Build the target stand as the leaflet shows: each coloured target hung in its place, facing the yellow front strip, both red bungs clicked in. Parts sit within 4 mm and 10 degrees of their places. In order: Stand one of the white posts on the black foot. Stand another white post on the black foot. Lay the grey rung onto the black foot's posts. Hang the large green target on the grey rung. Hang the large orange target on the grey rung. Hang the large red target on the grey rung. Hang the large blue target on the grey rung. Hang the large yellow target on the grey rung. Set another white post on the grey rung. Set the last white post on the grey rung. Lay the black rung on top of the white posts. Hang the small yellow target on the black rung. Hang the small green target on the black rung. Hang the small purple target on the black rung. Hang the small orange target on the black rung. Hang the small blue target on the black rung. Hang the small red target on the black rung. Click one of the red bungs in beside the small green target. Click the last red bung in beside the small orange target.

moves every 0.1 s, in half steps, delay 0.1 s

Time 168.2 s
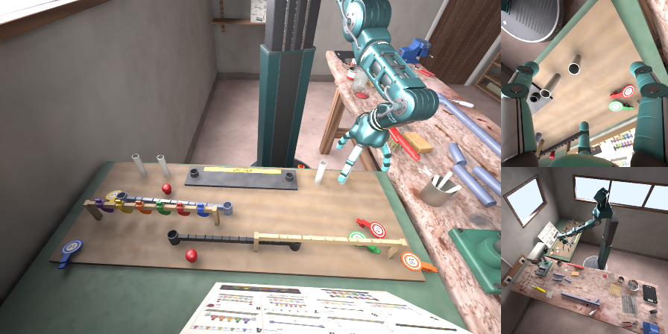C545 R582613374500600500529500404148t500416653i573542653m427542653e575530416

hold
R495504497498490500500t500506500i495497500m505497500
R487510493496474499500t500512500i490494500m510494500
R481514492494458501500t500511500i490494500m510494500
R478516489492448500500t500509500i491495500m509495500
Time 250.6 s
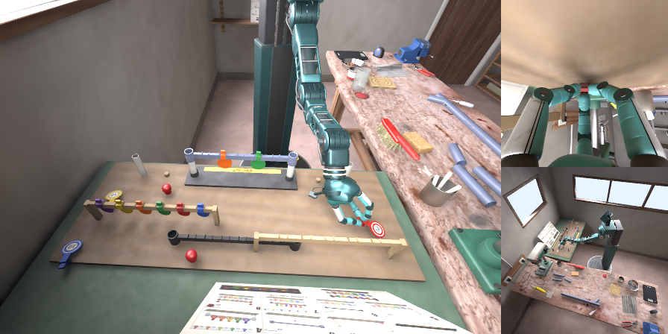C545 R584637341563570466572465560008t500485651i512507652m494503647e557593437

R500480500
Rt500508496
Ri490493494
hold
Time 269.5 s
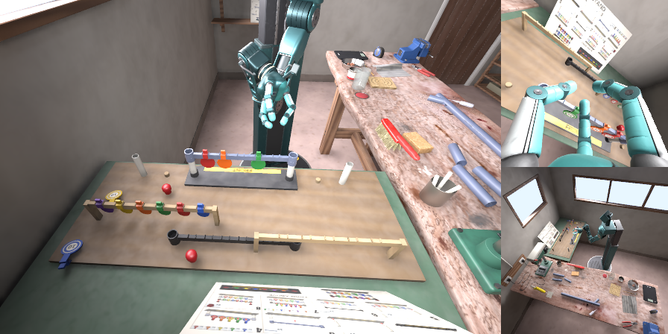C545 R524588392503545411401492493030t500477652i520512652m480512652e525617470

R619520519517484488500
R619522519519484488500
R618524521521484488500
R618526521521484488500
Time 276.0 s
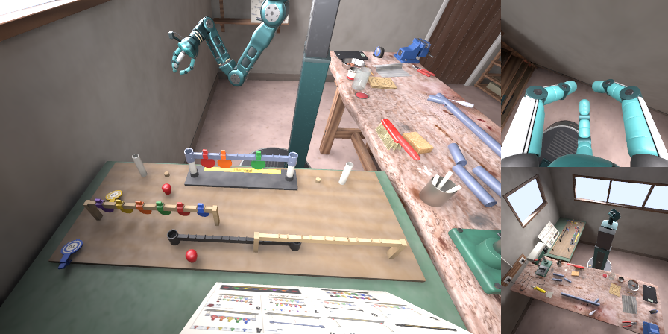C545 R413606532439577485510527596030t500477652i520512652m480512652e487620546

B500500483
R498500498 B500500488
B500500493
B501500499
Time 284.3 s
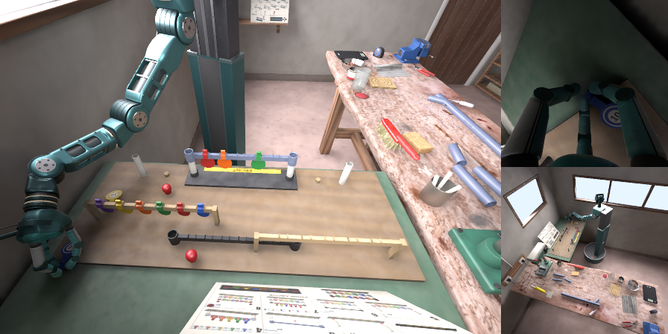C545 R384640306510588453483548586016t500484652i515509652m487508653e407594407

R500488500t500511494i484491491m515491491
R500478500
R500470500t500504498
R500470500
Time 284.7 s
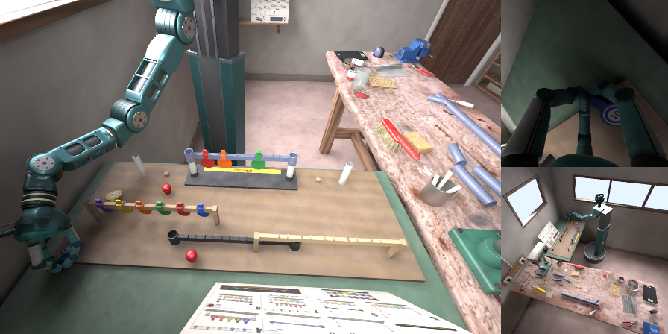C545 R384638306510588453483548586008t500493647i514508651m489507651e407594407

R500480500t500501500
Rm514492491
hold
Rt500502499
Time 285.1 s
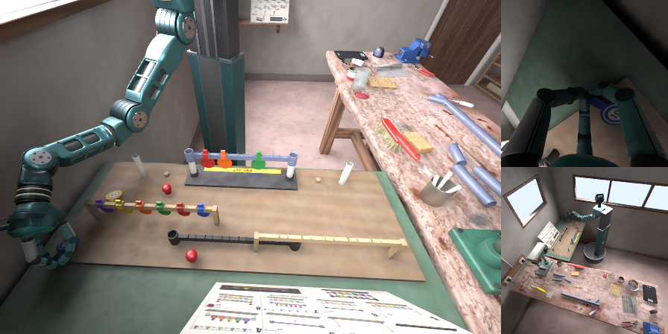C545 R384633306510588453483548586008t500493648i514508651m489507651e407594407

R502498500500500502500m514492492
R511490505503494515500
R522482511507486530500
R529478517513480542500
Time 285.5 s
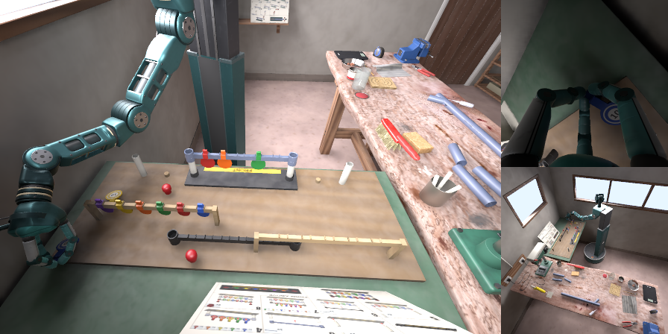C545 R385633307507588454479547586008t500493648i514508651m489507651e408595407

R532476520515480549500
R536474523517480551500
R535476527517480551500
R533474528517482553500
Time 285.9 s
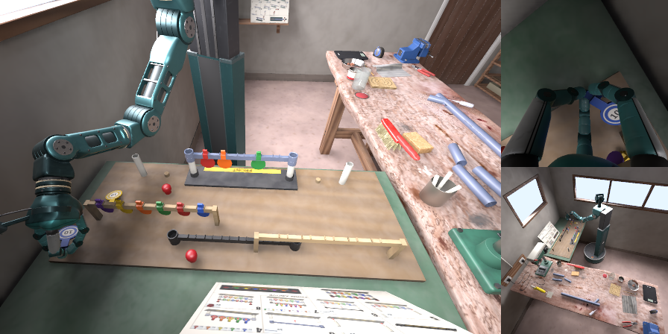C545 R391628311481591462453526585008t500493648i514508651m489507651e416600407

R534474528518482554500
R536470529519482552500
R539470527519482552500m514493492
R539468527519480552500m514493492
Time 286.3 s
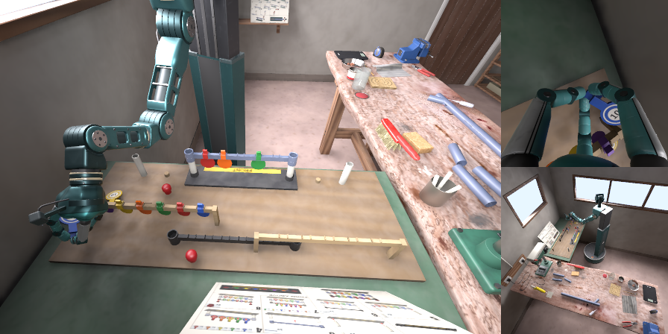C545 R398621318452582468438493578008t500493648i514508651m489507651e427604407

R540468530519480552500m515493492
R542464530519480552500i485492492m515493492
R544464531519478552500i485492492m515493492
R547464529521478552500i485492491m515493491
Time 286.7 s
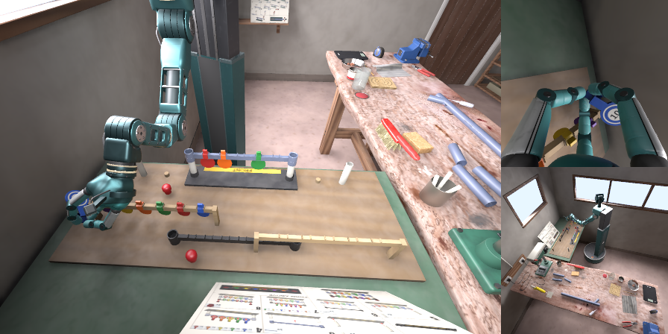C545 R406613324428562469436459565008t500493648i514508651m489506651e438607409

R547464529521480550500i485493491m515493491
R549462530521482550500t500501499i485493492m514493492
R548462532521482550500i485493492m515493492
R548460532523482551500i485493492m515493492
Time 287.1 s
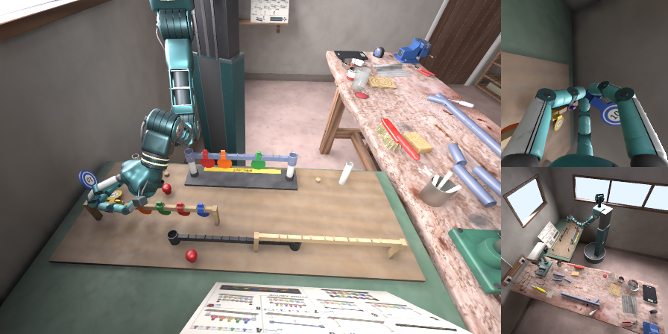C545 R415605331415536463449428546008t500493648i514508651m489506651e448610413

R546458533523482551500i485493492m515493492
R545460535523484552500i485493492m515493491
R545460535523486552500i485493492m515493491
R545460535523488552500i485493492m515493491
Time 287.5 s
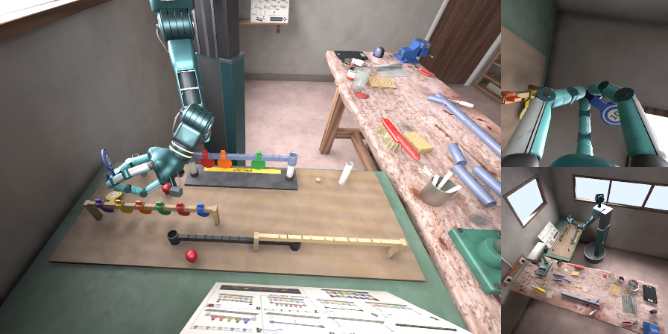C545 R426595338411509454476407527008t500493648i514508651m489507651e456613419

R547458537523490552500i485493492m515493491
R546460539525492551500i485493492m515493491
R546462539525494551500i485493492m515493491
R548466540527494553500i485493491m515493491
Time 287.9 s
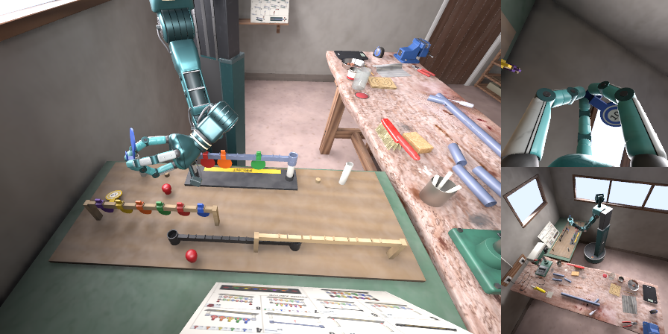C545 R436585346417485446513401508008t500493648i514508651m489506651e462616426

R550468540527496553500i485493491m515493491
R550470540525498551500i485493492m515493491
R552472541527498551500i485493492m515493491
R552476541527500551500i485493492m515493491
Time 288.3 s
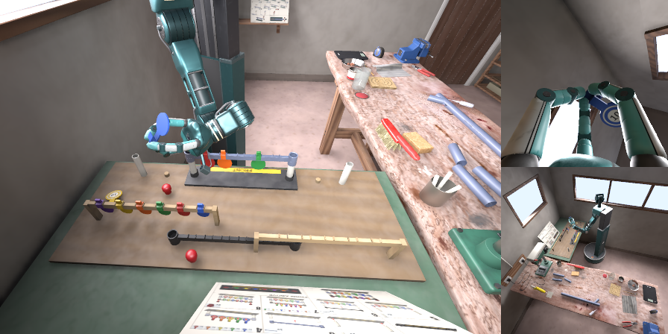C545 R447578354429466438550414490008t500493648i514508651m489506651e465619433

R554480541527502551500i485493492m515493491
R556486542527502551500i485493492m515493491
R556488542527502551500i485493492m515493491
R558494542529504552500i485493492m515494491
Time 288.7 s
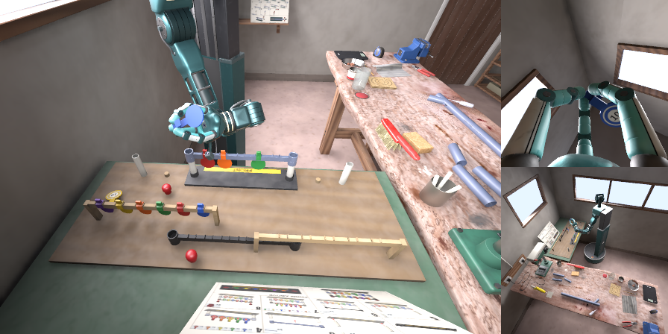C545 R460573363445456429578443475008t500493648i514508651m489506651e467622441

R558500542530504550500i485493492m515494491
R560506541528504549500i485493492m515494491
R560512541528504549500i485493492m515494492
R562518541530504550500i485493492m515494492
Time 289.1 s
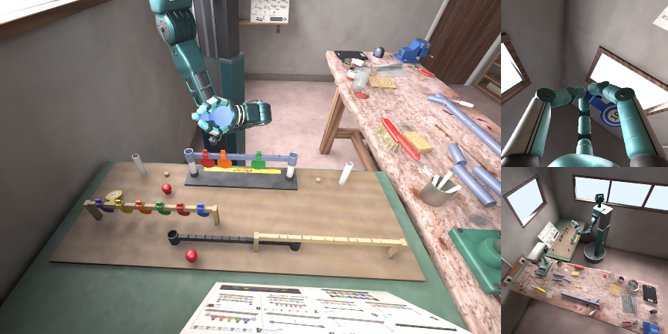C545 R473573372460455420592483464008t500493648i514508651m489506651e466625449

R562522541530502550500i485493492m515494492
R562528541527502551500i485493492m515494491
R563534539527502551500i485493492m515494491
R561536537527502551500i485493492m515494491
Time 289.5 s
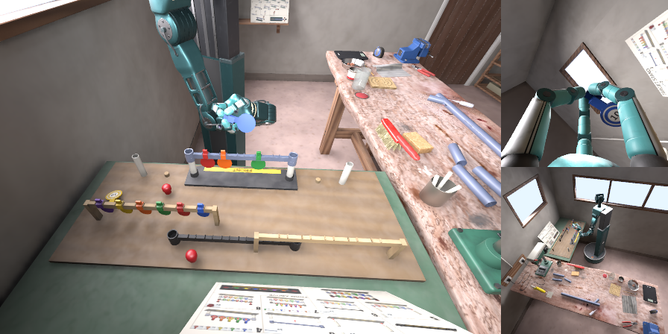C545 R487578381474461411589526463008t500493648i514508651m489506651e464627456

R560538534525500553500i485493492m515494492
R559542530523500552500i485493492m515494492
R556542525520502554500i485493492m515494492
R555542519520502556500i485493492m515494491
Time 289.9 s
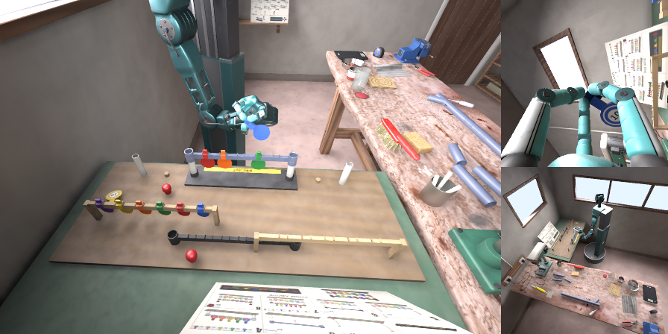C545 R501586389487472405570565471008t500493648i514508651m489506651e461628461

R556544515518504555500i485493492m515494491
R555544509516504555500i485493492m515494491
R553542500514504555500i485493492m515494492
R546538494511504550500i485493492m515494492
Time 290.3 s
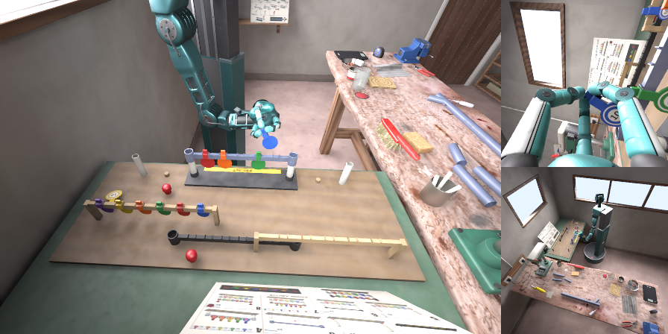C545 R514596392493481402536591480008t500493648i514508651m489506651e461629463

R537532490509504543500i485493492m515494492
R527522490505502532500i485493492m515494491
R518516492503502521500i485493492m515494491
R512510494503500513500i485493492m515494491
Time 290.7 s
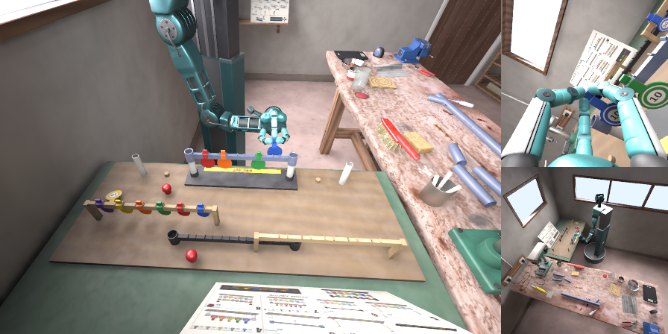C545 R522603390495485401504599485008t500493648i514508651m489506651e462628463

R507506495502500509500i485493492m515494492
R503502497501500504500i485493492m515494492
R502500498i485493492m515494492
Ri485493492m515494491
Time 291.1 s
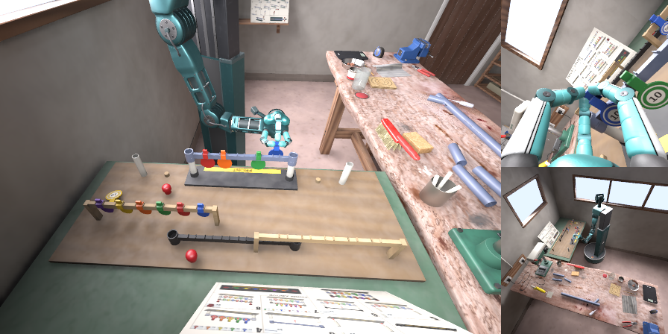C545 R524605389495486401497599486008t500493648i514508651m489506651e463628463

Ri485493492m515494491
R500500500i485493492m515494491
Ri485493492m515494492
R500502498i485493492m515494492
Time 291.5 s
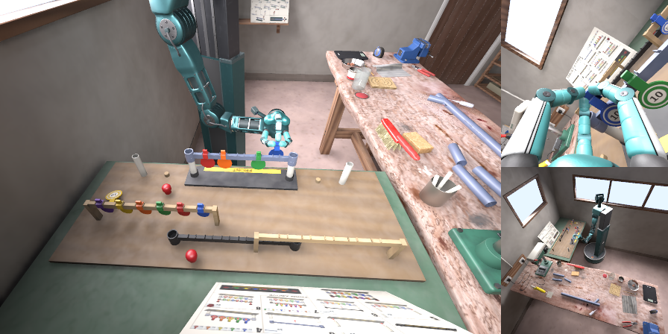C545 R524605389496486401497599487008t500493648i514508651m489506651e463628463

R499508496496500501500i485493492m515494492
R498516491491500502500i485493492m515494491
R499518487493500503500i485493492m516494491
R499516485496500501500i485494492m516494491
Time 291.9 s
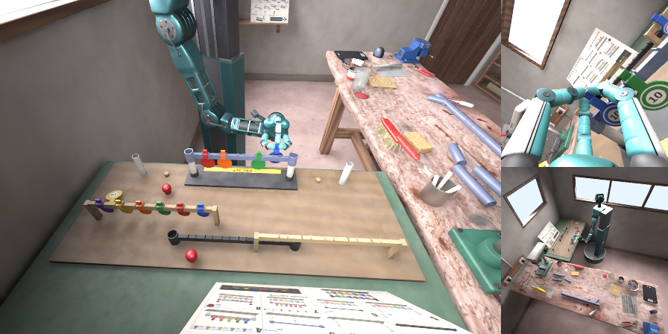C545 R524607388496483402496598483008t500493648i514508651m489506651e463628462

R498516489i485494492m515494492
R499518496i485494492m515494492
R500518502i484494492m516495492
R502514502i485494492m516494491
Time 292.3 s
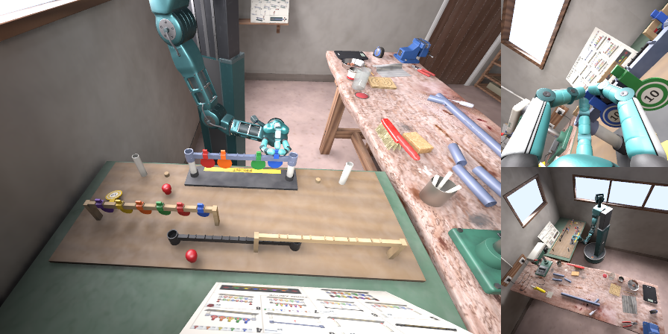C545 R524611386496481402496598481008t500493648i514508651m489506651e464628461

R500508502i485494492m516495491
Ri485494492m516495491
Ri485494492m516495491
Ri485494492m516495491
Ri488495494m512496493
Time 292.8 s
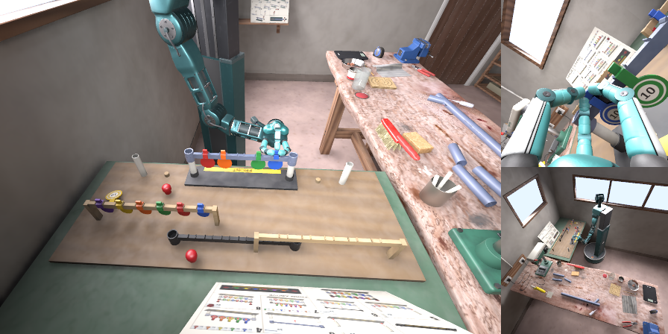C545 R524612387496481402496598481008t500492648i514508651m489506651e464628461

Rt500501500i496498498m504499498
Rt500499500i501500500m499500500
Ri501501500m499501500
Rt500497500i501501500m499501500
R500504498t500497500i502501499m498501499
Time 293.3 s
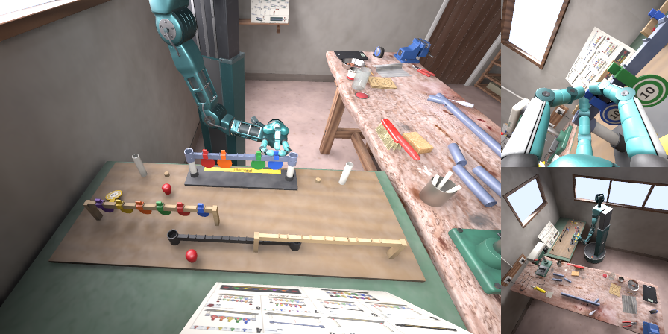C545 R524612387496481402496598481011t500492648i515509652m487507652e464628461

Rt500492501i505503500m493504500
Rt500485503i513507500m486508500
Rt500479504i520511501m479512501
Rt500481503i522513501m477514501
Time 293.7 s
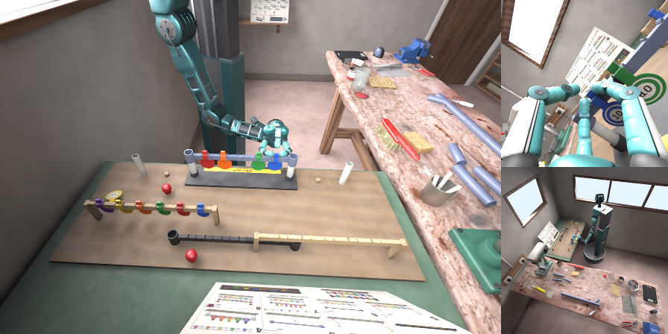C545 R524612387496481402496598481027t500480650i521512651m482511650e464628461

Ri520512500m478513501
Ri517510500m481511501
Ri514508501m484509502
Rt500499500
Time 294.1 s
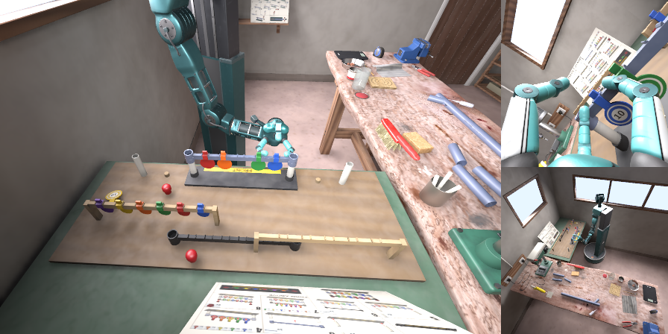C545 R524611388496480402496598481059t500464652i535520650m468518650e464627461

Ri510506502m487508503
Ri509505502
Ri508505503m487507503
Rm488507503
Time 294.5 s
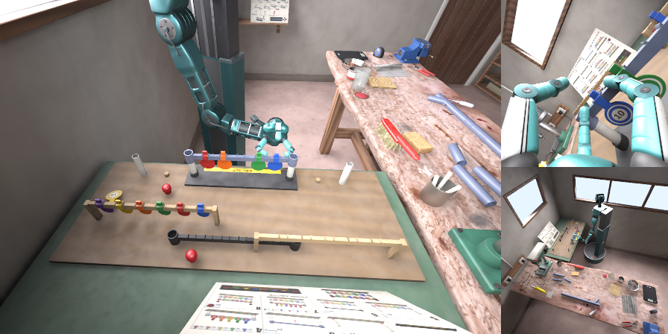C545 R524611388496480402496598480062t500464652i537521651m467519651e464628461

R501510488i507504503m488507503
R501502488i506503502m489507503e500488498
R501490488i505503502m489506503e500476498
R500474490m490506503e503464497
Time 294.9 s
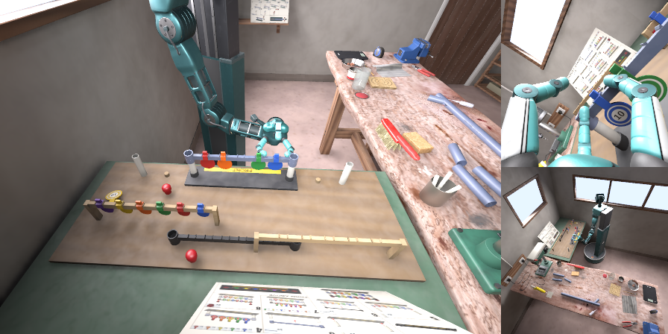C545 R524610388496481402496598481063t500464652i537521653m466520652e464627461

R502458492i503502501e502458498
R503446497i496498499m494503501e502456498
R502448498i492495499m502499500e500458498
R500454500i492495498m509495498e500458500
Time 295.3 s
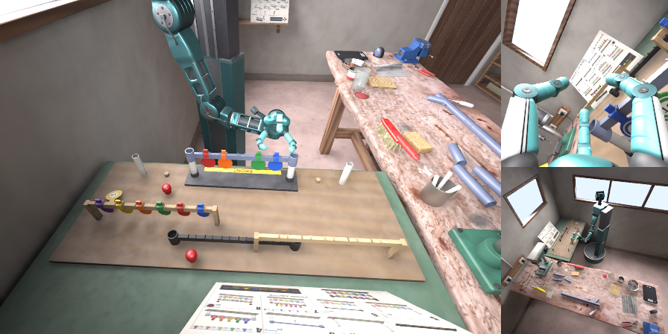C545 R524601386496482402496598482071t500464652i539522654m457525655e464619461

R498458500m510494498e500458500
R498460500e500458500
R500458500e500458500
R500458500e500458500
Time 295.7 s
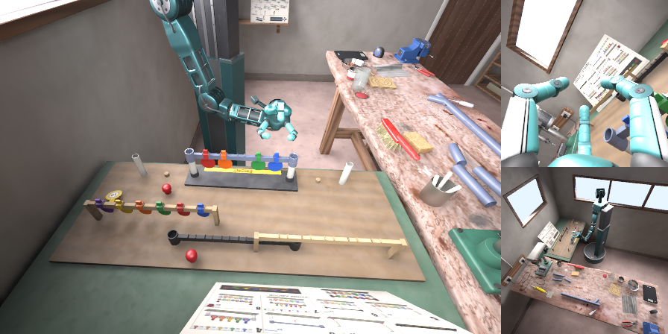C545 R524591386496481402496598482058t500464652i532519652m467519653e464609461

R500458500e500458500
R500460500e500458500
R500460500e500458500
R500462500e500458500
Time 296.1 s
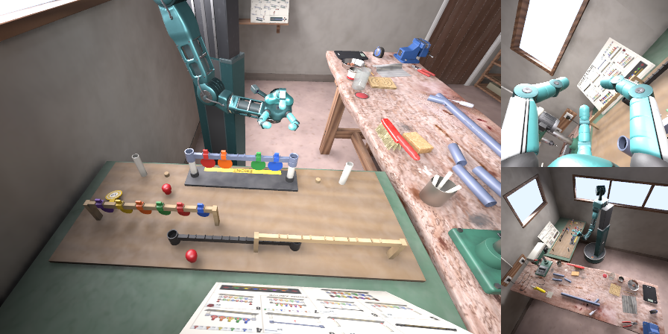C545 R524582386496481402496598482058t500464652i532519652m468519653e464600461

R500458500e500458500
R500458500e500458500
R500458502e500458500
R500462502e500458500
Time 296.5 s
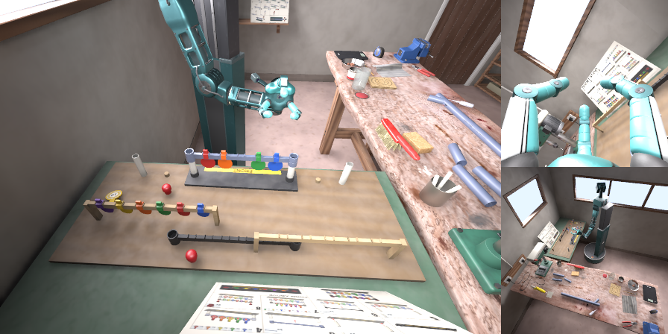C545 R524573386496481402496598482058t500464652i532519652m468519653e464591461

R500470500e502458498
R500480500e502468498
hold
hold
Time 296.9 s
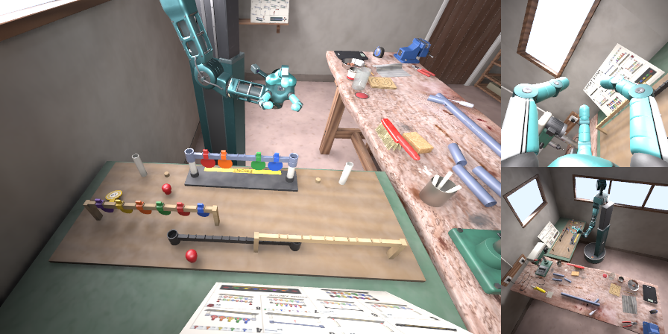C545 R524567387496481402496598482058t500464652i532519652m468519653e464583461

hold
hold
R494500499500500498500
R469512493510506492500
R438526486520512484500
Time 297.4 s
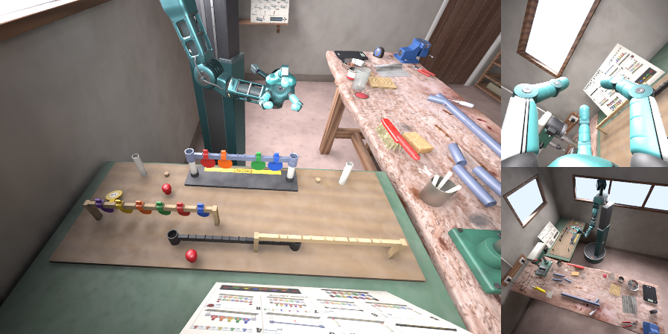C545 R524567387496482402496598482058t500464652i532519652m468519653e464583461

R410538481530518478500
R394542478534520475500
R390544477535520473500
R388546476535522471500
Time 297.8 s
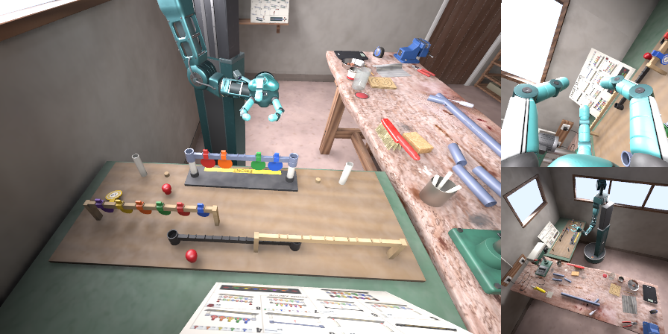C545 R505576382483503401510599502058t500463652i532519652m468519653e455585463

R388548476537524472500
R388548478537524474500
R388548478537524474500
R388548478537526474500
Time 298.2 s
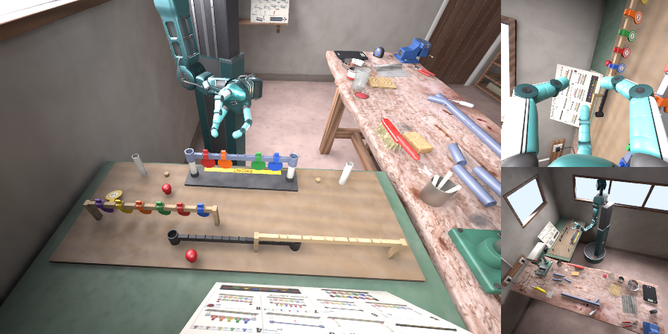C545 R481587378472534410532591525058t500463652i532519652m468519653e445586466

R388548478537526474500
R388548478537524474500
R386548480535524473500
R383548481533526471500
